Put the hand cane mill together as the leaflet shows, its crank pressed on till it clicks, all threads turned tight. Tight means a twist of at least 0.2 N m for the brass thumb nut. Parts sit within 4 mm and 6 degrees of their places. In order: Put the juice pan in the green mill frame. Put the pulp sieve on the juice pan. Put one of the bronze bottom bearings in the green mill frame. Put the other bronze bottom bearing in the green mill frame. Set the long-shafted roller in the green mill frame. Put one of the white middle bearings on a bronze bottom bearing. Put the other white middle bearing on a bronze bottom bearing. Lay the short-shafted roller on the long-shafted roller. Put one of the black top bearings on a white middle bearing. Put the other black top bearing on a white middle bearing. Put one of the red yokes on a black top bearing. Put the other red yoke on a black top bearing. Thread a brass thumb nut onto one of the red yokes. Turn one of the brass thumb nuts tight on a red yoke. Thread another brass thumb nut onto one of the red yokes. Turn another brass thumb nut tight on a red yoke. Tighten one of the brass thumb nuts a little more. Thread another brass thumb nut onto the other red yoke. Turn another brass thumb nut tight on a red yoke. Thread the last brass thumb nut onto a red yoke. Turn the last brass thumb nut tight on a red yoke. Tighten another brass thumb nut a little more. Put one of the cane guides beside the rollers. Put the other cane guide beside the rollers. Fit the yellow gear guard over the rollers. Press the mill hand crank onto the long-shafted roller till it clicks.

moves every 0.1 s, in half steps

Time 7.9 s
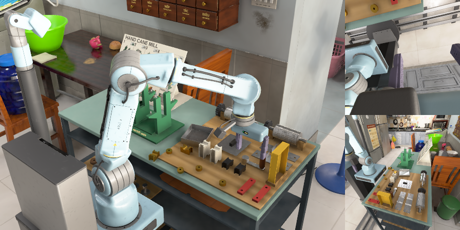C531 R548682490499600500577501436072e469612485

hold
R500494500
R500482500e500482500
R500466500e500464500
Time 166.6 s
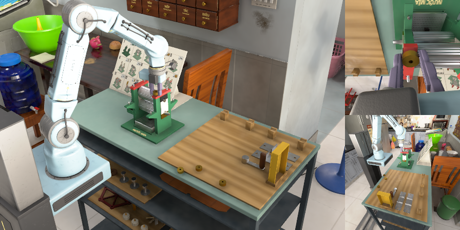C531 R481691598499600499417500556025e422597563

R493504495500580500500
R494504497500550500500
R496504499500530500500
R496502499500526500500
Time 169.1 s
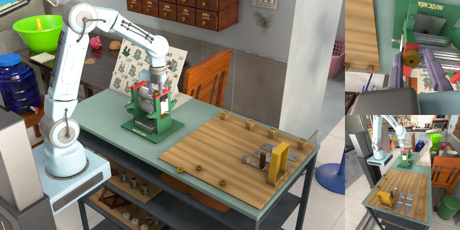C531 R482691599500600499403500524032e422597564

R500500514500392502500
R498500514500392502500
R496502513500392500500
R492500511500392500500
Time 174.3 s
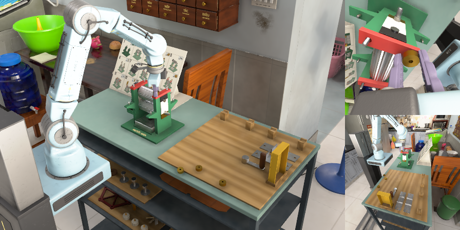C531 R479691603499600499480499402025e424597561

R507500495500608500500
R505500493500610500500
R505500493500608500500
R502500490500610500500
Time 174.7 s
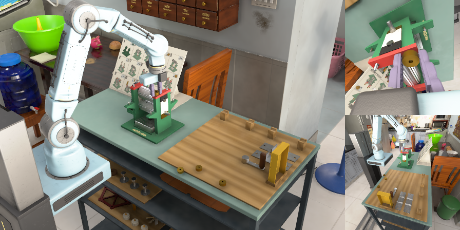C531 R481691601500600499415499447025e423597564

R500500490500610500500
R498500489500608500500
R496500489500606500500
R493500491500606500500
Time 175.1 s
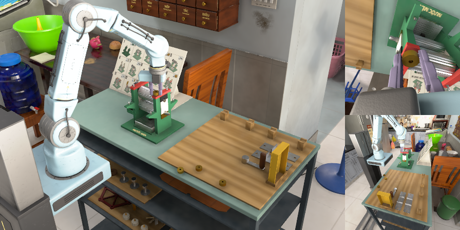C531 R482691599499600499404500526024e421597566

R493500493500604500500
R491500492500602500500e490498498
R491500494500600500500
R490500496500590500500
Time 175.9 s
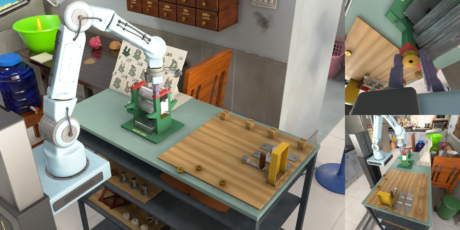C531 R479691597499600499470501596025e418597567

R500500502500500500507
hold
hold
R500500502500498500500
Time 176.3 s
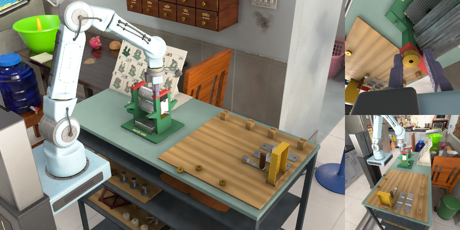C531 R479691597499600499471501596032e418597567

R504500503500468500500
R508500503500426500500
R511500506500402500500
R511500508500396500500
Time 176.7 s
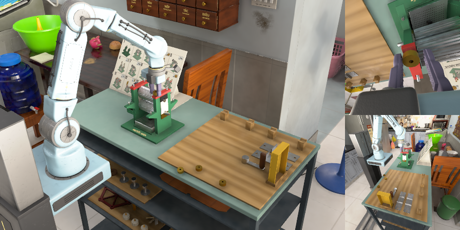C531 R481691598500600499425500566032e419597566

R511500510500396500500
R506502511500394502500
R502502512500394502500
R500500514500394500500
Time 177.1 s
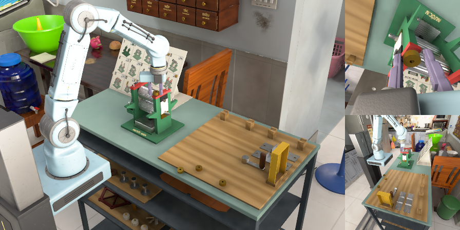C531 R482692600499600499400499491032e422597565

R498498514500392500500
R494500513500392500500
R492500511500394500500
R489500508500392500500
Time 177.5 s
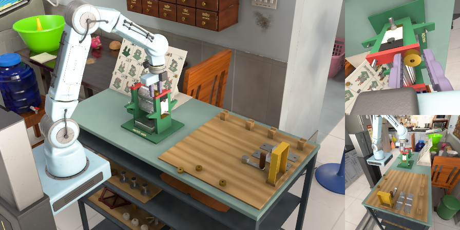C531 R481691603500600499437499422032e424598564

R487500508500394502500
R487500506500392500500e507498483
R488500502500392500500
R486500498500392500500
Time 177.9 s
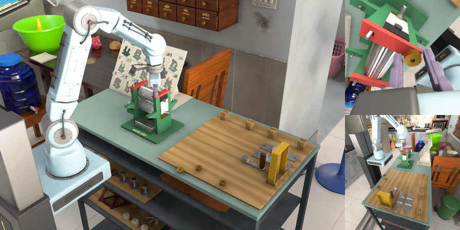C531 R478691604499600499514499401032e425597561

R487500496500394500500
R489500494500396500500
R489500492500398500500
R491500490500398500500
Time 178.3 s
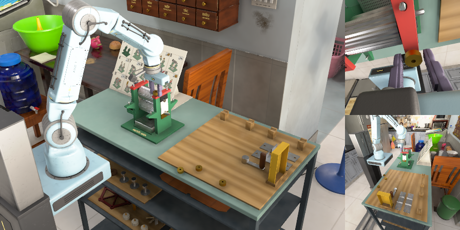C531 R475692602499600499580500440032e424596558

R494500487500398500500
R496500487500400500500
R498500488500402500500
R500500486500402500500
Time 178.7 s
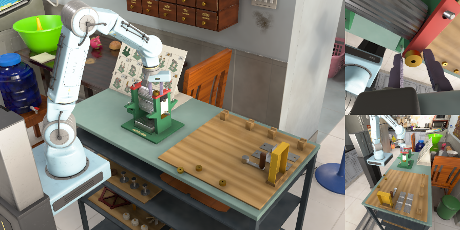C531 R475692600499600499599501511032e424596555

R504500487500400500500
R506500489500402500500
R508500489500402500500
R508500491502402500500
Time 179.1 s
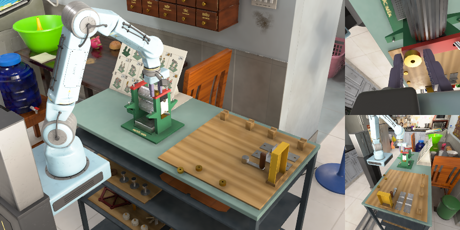C531 R476692597499600499566501576032e425596552

R511500494502400500500e517504481
R513500496500396500500e522506479
R514500498500394500500
R512500502500396500500
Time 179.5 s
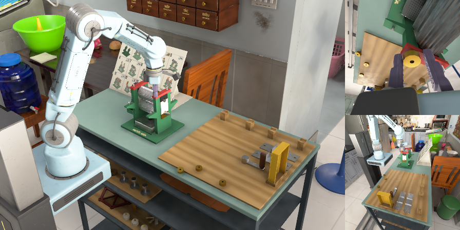C531 R479691596499600499493501600032e429597548

R508500503500430500500
R504500503
R502500500500496500500
R500500500
R500500500500500500468
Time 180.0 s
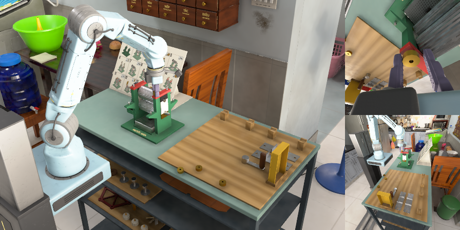C531 R479691597499600499471501596032e431598547

R498500502500504500500
R498500502500514500500
R494500501500546500500
R490500500500580500500
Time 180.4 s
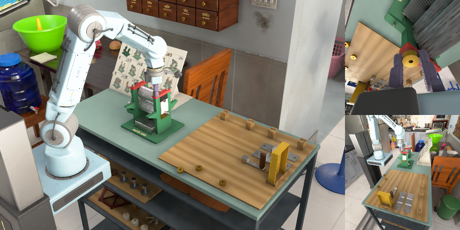C531 R479691597499600499480501598025e430598548

R489500502500598500500
R489500504500604500500
R489500506500604500500
R491500507500604500500
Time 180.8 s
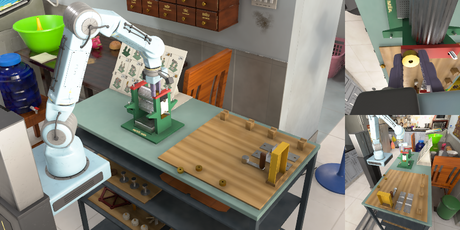C531 R477691597499600499551501586024e426596551

R492500509500602500500
R494500509500600500500
R496500510500600500500
R498500510500600500500
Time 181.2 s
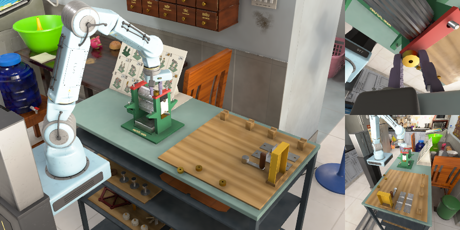C531 R476691599499600499597501526024e424596554

R500500510500600500500
R500500510500602500500
R503500509500604500500
R505500509500606500500
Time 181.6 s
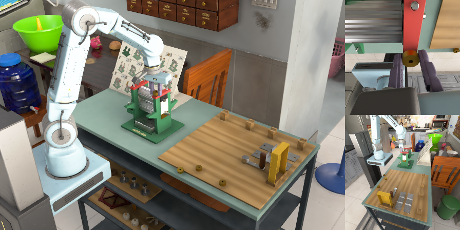C531 R476692602499600499583500444024e424596558

R507500507500604500500
R507500505500604500500e505502509
R508500503500604500500e505502507
R508500501500606500500
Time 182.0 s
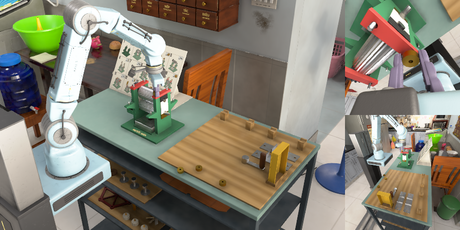C531 R478692603499600499518499402024e424597560

R508500499500606500500
R509500497500608500500
R507500495500610500500
R507500493500610500500
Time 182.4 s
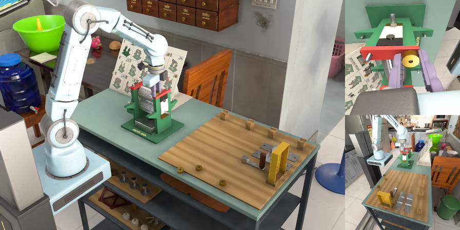C531 R481692602499600499441499419024e424597563

R505500493500608500500
R502500490500606500500
R502500490500608500500
R498500489500608500500
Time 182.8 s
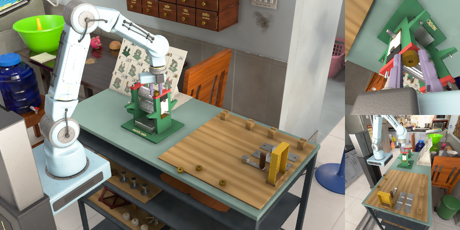C531 R482692600499600499401499487024e423597565

R498500489500608500500
R495500491500604500500
R493500493500604500500
R491500494500604500500
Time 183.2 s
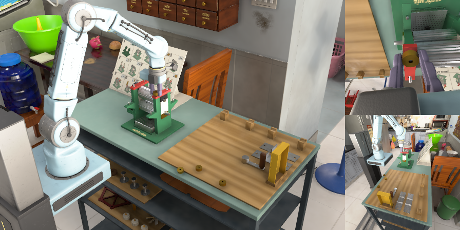C531 R481692598499600499422500562024e420597567

R491500494500604500500e488498500
R490500496500584500500e490498498
R494500499500544500500e494498499
R498500500500514500500
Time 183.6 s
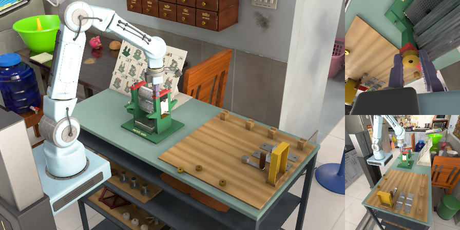C531 R479692597499600499470500595024e418597567

hold
hold
R500500502500500500510
R500500502500500500507
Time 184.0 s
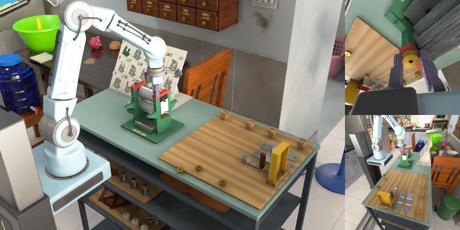C531 R479692597499600499471500596030e418597567

hold
hold
R502500502500482500500
R506500503500442500500
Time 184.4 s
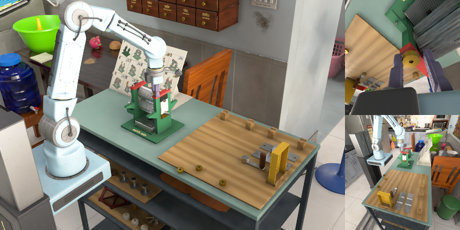C531 R479692597499600499466500594031e418597567

R512500504500410500500
R513500508500398500500
R511500510500396500500
R506500511500396500500
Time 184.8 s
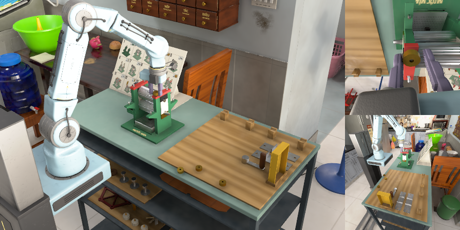C531 R482692599499600499408500539031e421597566

R504502513500394500500
R500500514500392500500
R498500514500392500500
R496500512500392500500
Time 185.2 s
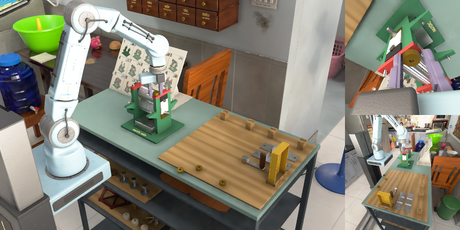C531 R482692601500600499405499470031e423597565

R494500511500394502500
R490500511500392500500
R489500508500392500500
R487500506500390500500
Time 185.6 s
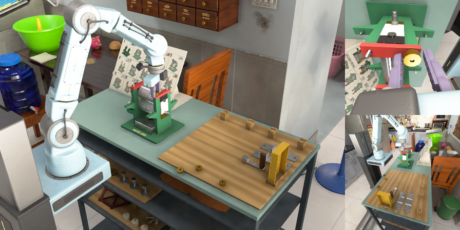C531 R480692603499600499466499406031e424597563

R487500504500392500500e505498483
R486500500500394500500
R487500496500396500500
R487500496500396500500
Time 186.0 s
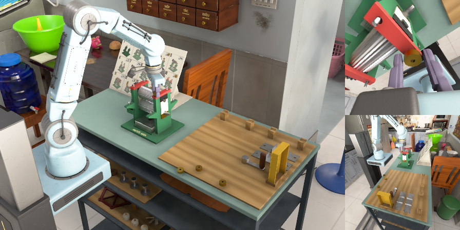C531 R477692603499600499544500410031e425597560

R489500492500396500500
R491500490500396500500
R492500489500398500500
R494500487500398500500
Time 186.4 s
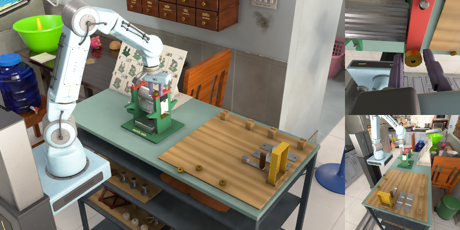C531 R475692601499600499591501459031e424596557

R496498487500402500500
R500500488500400500500
R502500488500402500500
R504500487500402500500
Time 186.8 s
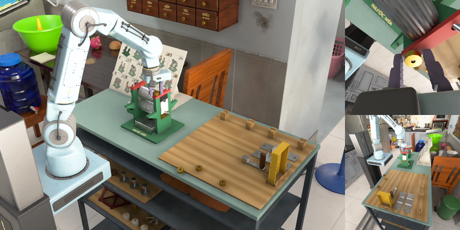C531 R475692599499600499595501532031e424596554

R506500489500402500500
R510500489500400500500e513504480
R511500492500402500500
R513500494502400500500
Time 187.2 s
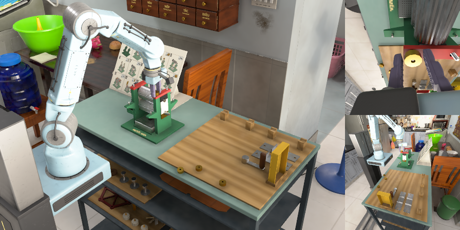C531 R477692596499600499548501588031e427597550

R512500500502398500500
R514500502500396500500
R510500502500412500500
R506500501500454500500
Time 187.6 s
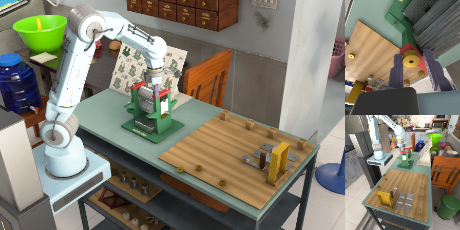C531 R479692597499600500473500596031e431598547

hold
hold
hold
R498500502500506500468
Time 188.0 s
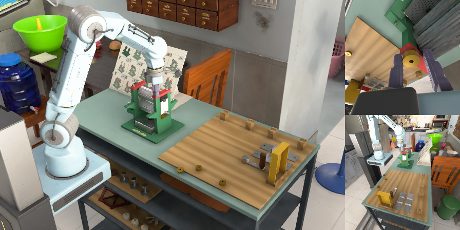C531 R479692597499600499472500596031e431598547

R498502502500518500500
R493502503500552500500
R489500502500586500500
R487500504500602500500
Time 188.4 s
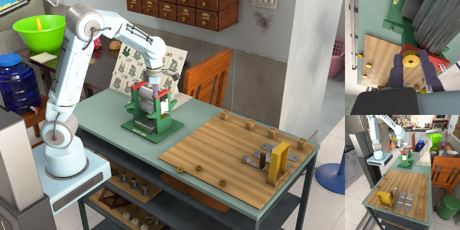C531 R478692597500600499518501598024e429597549

R489500504500606500500
R489500506500604500500
R490500509500604500500
R492500509500602500500
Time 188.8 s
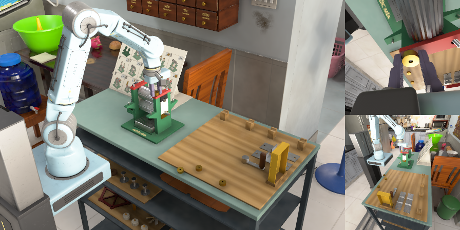C531 R476692598500600499577501564024e426596552

R494500509500600500500
R496500510500598500500
R498500510500600500500
R500500510500602500500
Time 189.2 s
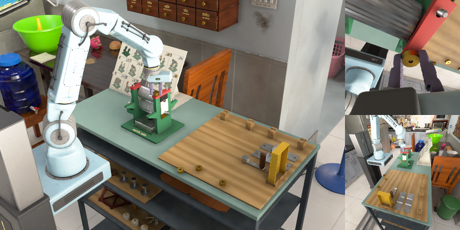C531 R476692600499600499599500485024e424596555

R502500511500604500500
R503500509500604500500
R505500509500602500500
R507500507500604500500e505502509
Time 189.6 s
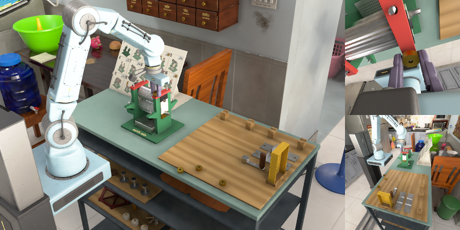C531 R477692602499600499560500420024e424597559

R507500505500604500500
R508500503500606500500
R508500501500606500500
R508500499500608500500
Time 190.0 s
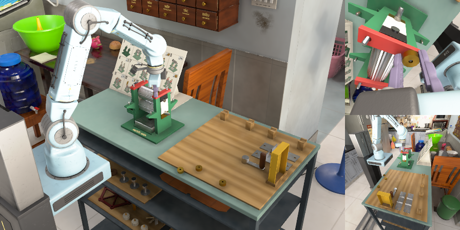C531 R479692603499600499495499400024e424597561

R509500497500608500500
R507500495500608500500
R505500493500608500500
R503500492500610500500
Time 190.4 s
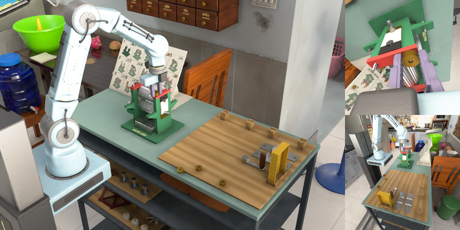C531 R481692601499600499417499444024e423597564

R502500490500610500500
R500500490500608500500
R498500489500608500500
R495500491500606500500
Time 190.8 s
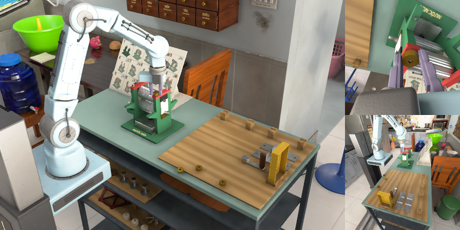C531 R482692599499600499402499522024e422597566

R493500491500606500500
R491500492500604500500e490496500
R491500494500604500500e490496500
R489500494500602500500e487498504
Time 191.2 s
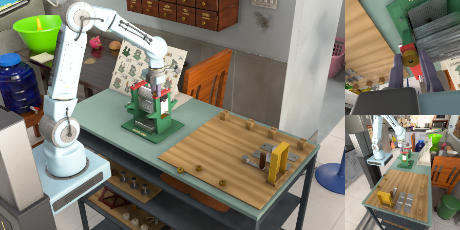C531 R480692597499600499447500585024e419597567

R490500496500578500500e489498504
R494500499500538500500e494500501
hold
hold
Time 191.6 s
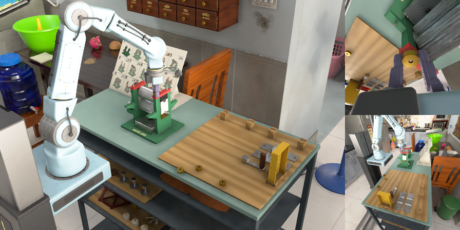C531 R479692597499600499471500596024e418597567

hold
R498500502500498500510
hold
hold
hold
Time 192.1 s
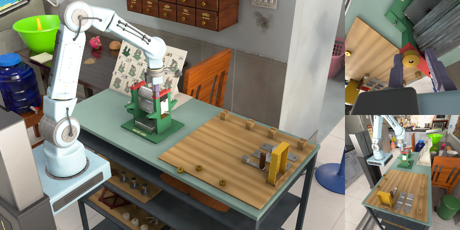C531 R479692597499600499471500596034e418597567

R500494500
R501480494
R509466483500486500500
R522460467500462500500
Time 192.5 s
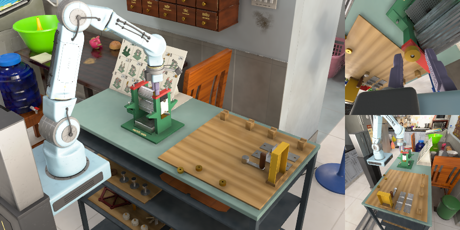C531 R480688595499600499467500594034e417596565

R532474455500440500500
R539496446500426500500
R542518442500422500500
R544534440498420500500
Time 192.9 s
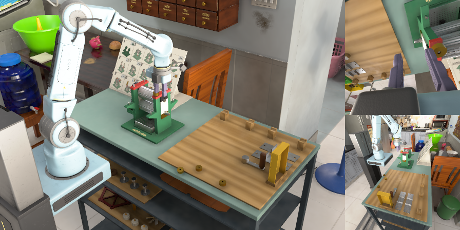C531 R488686584499600500425500566034e420596561

R540544442498418500500
R540548444500416500500
R537552445500414500500
R537554447500414500500
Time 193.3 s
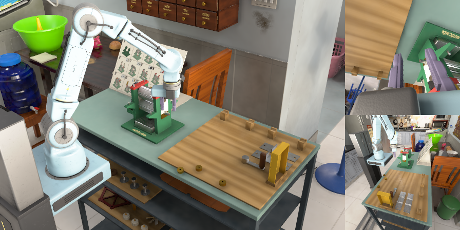C531 R496696572499600500400499509034e430599560

R534556451500414500500
R535558449500412500500e560524469
R535558449500412500500e559526463
R534556451500414500500e559528463
